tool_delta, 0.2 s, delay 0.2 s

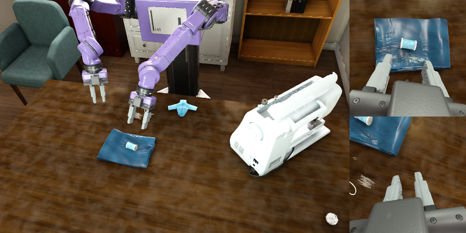R -369 758 808, -4 94 -34, -96 -13 -26, 26. L -207 814 713, -31 81 -50, -89 -6 45, 56. Camera 923, -5 74 67, 100 7 0

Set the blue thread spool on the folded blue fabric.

R500500500 L478495428507469502500
